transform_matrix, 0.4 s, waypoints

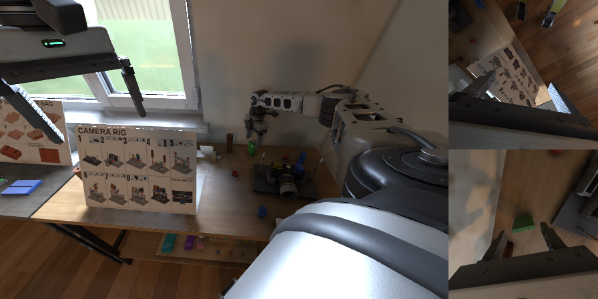R 455 -532 91, 0 0 -100, -97 25 0, 69. L 401 -40 410, 0 0 -100, 0 100 0, 110. Base. Head -40 41. Camera 104 -54 537, 58 -48 -66, -64 -76 0
right matrix: -0.245 -0.969 -0.002 0.455 -0.969 0.245 0.004 -0.532 -0.004 0.003 -1.000 0.091; gripper: 0.069
left matrix: -1.000 -0.001 0.001 0.401 -0.001 1.000 -0.001 -0.040 -0.001 -0.001 -1.000 0.410; gripper: 0.110
base: 0.000 0.000 0.000
head: -0.700 0.720

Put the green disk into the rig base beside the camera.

right matrix: -0.246 -0.969 -0.002 0.455 -0.969 0.246 0.004 -0.531 -0.003 0.003 -1.000 0.063
left matrix: -1.000 -0.002 0.001 0.401 -0.002 1.000 -0.001 -0.040 -0.001 -0.001 -1.000 0.410
